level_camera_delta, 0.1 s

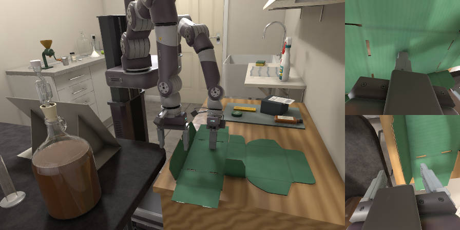R -17 421 705, 1 100 -1, 96 -1 -28, 80. L 142 503 818, -12 93 -36, -30 -38 -88, 0. Base. Camera 519, -2 40 92, 100 5 0

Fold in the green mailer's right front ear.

R489499484500500501500 L497506502501501501501 B500500500
